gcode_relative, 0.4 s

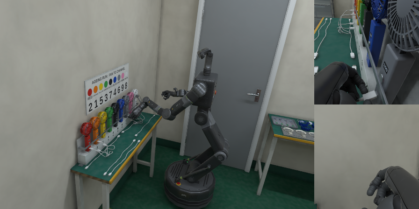R 444 -239 160, 66 34 -67, 67 -66 34, 12, tips 17 28 106, 18 66 108, 6 43 74, -10 40 66, -21 39 59. L 615 214 85, 65 9 -75, 14 -99 0, 2, tips 17 -34 107, 18 -59 108, 7 -44 74, -10 -40 66, -22 -39 59. Base. Camera -223 1965 1023, 29 -88 -38, -94 -34 7

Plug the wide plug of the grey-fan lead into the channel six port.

T1 G91 G1 X0.0 Y0.3 Z0.1 A0.0 B0.0 C0.0 S12.8
T2 G91 G1 X-0.4 Y3.3 Z1.2 A-0.5 B4.1 C-5.1 S0.3
T2 M100 (thumb) 2.3 -18.8 -9.4
T2 M100 (index) 3.7 16.7 -9.9
T2 M100 (middle) 0.1 0.0 -5.0
T2 M100 (ring) 0.1 0.1 -5.3
T2 M100 (little) 0.6 0.0 -3.5
